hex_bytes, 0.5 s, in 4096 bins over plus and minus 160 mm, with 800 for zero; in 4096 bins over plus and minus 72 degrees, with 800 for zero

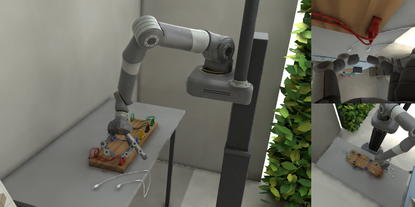R -132 763 1262, -4 79 -61, 100 1 -6, 18, tips 0 -22 158, 30 125 157, 0 20 160, -30 124 157. Base. Camera 851, 2 37 93, 100 -6 0

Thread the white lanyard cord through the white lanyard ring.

74F79088F61C8D551DE1C800800800800800800800800800800800800800800800
